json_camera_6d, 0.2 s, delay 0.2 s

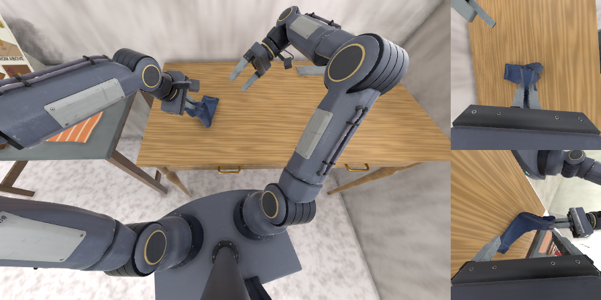R 50 -245 555, -68 64 37, -43 6 -90, 110. L -117 -159 527, 28 2 96, -17 98 3, 7. Base. Camera 1344, 0 -48 -88
{"right": {"position": [0.050, -0.245, 0.555], "rotation": [0.595, 0.769, -0.235, -0.432, 0.059, -0.900], "gripper": 0.110}, "left": {"position": [-0.117, -0.159, 0.527], "rotation": [0.945, 0.172, -0.277, -0.170, 0.985, 0.032], "gripper": 0.007}, "base": [0.000, 0.000, 0.000]}

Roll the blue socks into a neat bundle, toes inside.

{"right": {"position": [0.023, -0.207, 0.542], "rotation": [0.296, 0.838, -0.459, -0.391, -0.332, -0.859], "gripper": 0.110}, "left": {"position": [-0.120, -0.164, 0.523], "rotation": [0.950, 0.136, -0.279, -0.126, 0.991, 0.054], "gripper": 0.006}, "base": [0.000, 0.000, 0.000]}
